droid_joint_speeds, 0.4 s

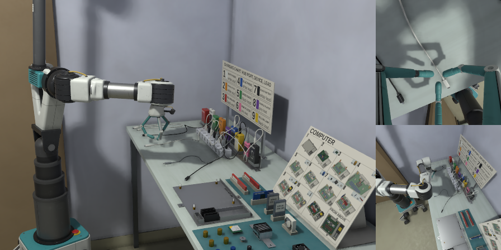R joints 94 46 -100 121 84 -81 -117, 519 -144 15, -1 0 -100, -97 -23 1, 23, tips 0 -18 167, 15 9 168, -16 9 168. Torso joints 290. Base. Camera -624 -1906 796, 58 76 -31, 80 -60 1

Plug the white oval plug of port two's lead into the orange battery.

[-0.10, -0.03, -0.10, 0.06, -0.16, 0.09, 0.11, 0.87, 0.000, 0.000, 0.000, 0.000, 0.000, 0.000, 0.000, 0.000, 0.000, 0.004, 0.000, 0.000, 0.000]
